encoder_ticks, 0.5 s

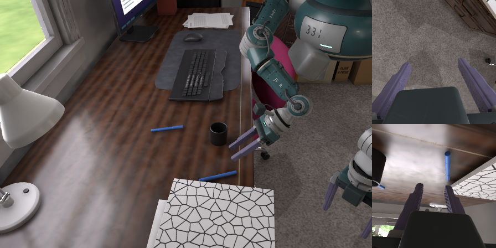R joints 76 -12 -119 72 46 -92 -46, 408 -37 848, 60 -44 -67, 59 81 0, 36. L joints 63 48 -62 76 71 -92 23, 397 295 878, 0 0 -100, 0 -100 0, 80. Torso joints 559. Camera 872 387 1486, -44 -63 -64, -78 62 -7
2911,1917,695,2862,2576,997,1521,36,2762,2589,1339,2908,2854,1002,2313,80,559

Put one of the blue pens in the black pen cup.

2910,1926,658,2880,2519,1079,1471,36,2762,2589,1339,2908,2854,1002,2313,80,559
